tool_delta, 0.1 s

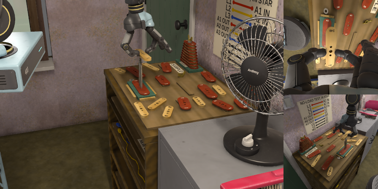R -3 460 1380, 12 99 4, 93 -13 35, 23, tips 0 -25 157, 30 100 174, 0 22 160, -30 106 172. Camera 642, -1 42 91, 100 1 0

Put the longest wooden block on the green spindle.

R512493508500499506485t500503499i500500500m500496498r500500500
